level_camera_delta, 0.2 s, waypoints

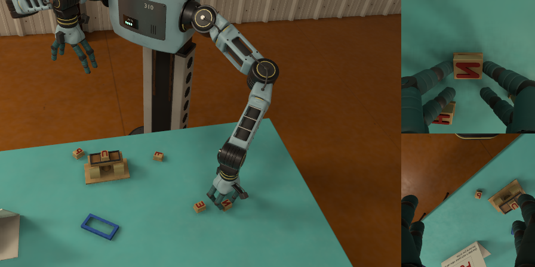R -341 771 1073, 0 100 0, 90 0 -43, 112, tips 19 -66 131, 19 66 131, -19 66 131, -19 -66 131. L 177 1089 785, 0 100 0, -81 0 -59, 31, tips 19 23 131, 19 -24 131, -19 -24 131, -19 23 131. Base. Camera 1110, 7 70 71, 100 -9 0

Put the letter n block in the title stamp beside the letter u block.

R500500500500500500500 L500500500500500500482t500489497i500516495m500515496r500484495 B500500500
